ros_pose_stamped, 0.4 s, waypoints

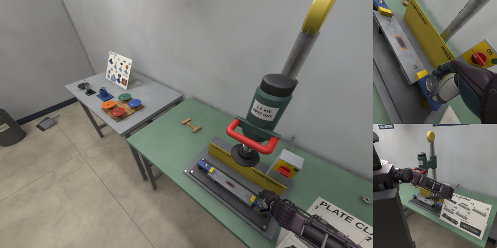R 341 -361 79, 0 0 -100, 94 -35 0, 25, tips 5 21 103, 22 59 105, 5 58 105, -8 36 47, -18 35 43. Base. Camera 132 -11 788, 72 -5 -69, -8 -100 0
pose: {position: {x: 0.3410, y: -0.3607, z: 0.0794}, orientation: {x: 0.822, y: 0.569, z: -0.001, w: 0.002}}
gripper: {position: 0.0246}
thumb: {thumb_x: 0.0050, thumb_y: 0.0212, thumb_z: 0.1032}
index: {index_x: 0.0222, index_y: 0.0587, index_z: 0.1054}
middle: {middle_x: 0.0050, middle_y: 0.0582, middle_z: 0.1047}
ring: {ring_x: -0.0081, ring_y: 0.0359, ring_z: 0.0470}
little: {little_x: -0.0181, little_y: 0.0348, little_z: 0.0427}
base: {forward: 0.0000, left: 0.0000, turn_left: 0.000}

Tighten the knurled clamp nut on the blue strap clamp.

pose: {position: {x: 0.3409, y: -0.3598, z: 0.0800}, orientation: {x: 0.834, y: 0.551, z: 0.000, w: 0.002}}
gripper: {position: 0.0101}
thumb: {thumb_x: 0.0251, thumb_y: 0.0501, thumb_z: 0.0912}
index: {index_x: 0.0173, index_y: 0.0424, index_z: 0.0994}
middle: {middle_x: 0.0049, middle_y: 0.0445, middle_z: 0.0993}
ring: {ring_x: -0.0082, ring_y: 0.0361, ring_z: 0.0466}
little: {little_x: -0.0176, little_y: 0.0340, little_z: 0.0433}
base: {forward: 0.0000, left: 0.0001, turn_left: 0.000}
